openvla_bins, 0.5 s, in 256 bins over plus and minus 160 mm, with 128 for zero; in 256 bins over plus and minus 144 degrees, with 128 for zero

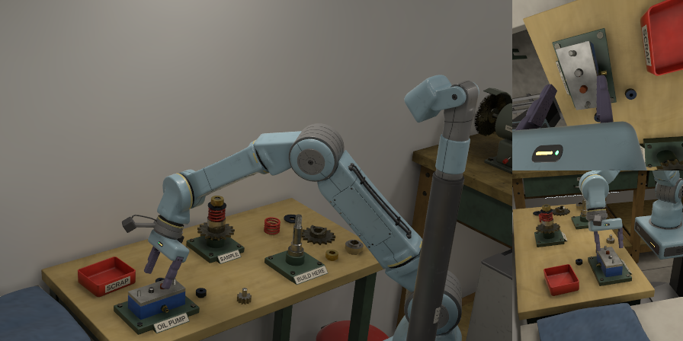R -237 221 1798, -40 91 11, -60 -35 72, 66. Base. Camera 1029, 6 -92 -40

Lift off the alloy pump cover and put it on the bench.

128 135 132 128 128 128 233 128 128 128
